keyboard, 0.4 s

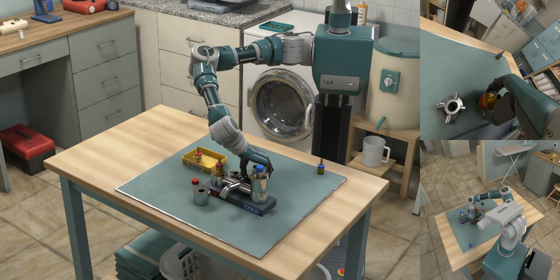R 131 958 1549, 1 100 0, 97 -1 26, 36, tips 15 21 124, 24 72 126, 6 72 125, -10 40 63, -21 39 57. Base. Camera 1001, -1 47 88, 100 1 0

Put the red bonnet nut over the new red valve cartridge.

> r3 x15 thumb 0 4 -1 index 0 -2 -1 middle 0 -2 -1 ring 0 0 -4 little 0 2 -4
